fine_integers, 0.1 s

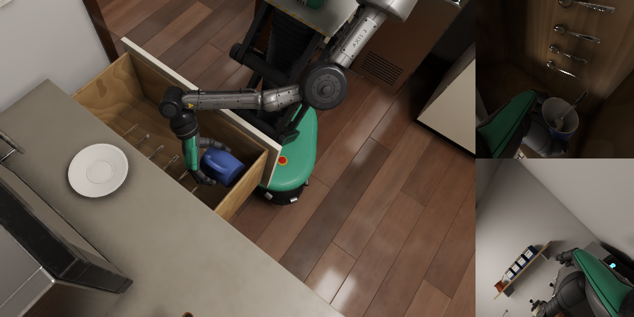R 493 -181 767, 40 91 2, 89 -40 21, 96, tips 15 -12 123, 21 106 124, 4 106 125, -13 107 122, -28 104 102. L 447 89 147, -48 65 -59, -80 -3 60, 69, tips 15 -6 124, 21 -89 125, 5 -91 125, -13 -89 122, -28 -86 109. Camera 727 338 971, -35 -24 -90, -62 78 4
49261,-18061,76670,-14180,-11580,-16727,9600,1493,-1201,12307,2112,10563,12425,394,10631,12533,-1255,10666,12163,-2812,10436,10223,44685,8936,14691,-17326,21543,14017,6944,1475,-574,12440,2118,-8897,12522,463,-9140,12529,-1261,-8916,12190,-2794,-8643,10943

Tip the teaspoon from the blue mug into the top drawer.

49230,-18099,76655,-14167,-11585,-16730,9600,1492,-1200,12307,2112,10562,12425,393,10631,12533,-1256,10666,12164,-2812,10435,10223,44547,8855,13816,-16219,20255,15627,5457,1489,-4674,11639,2017,-6568,12333,535,-7718,12407,-1260,-7949,12164,-2750,-8702,10940
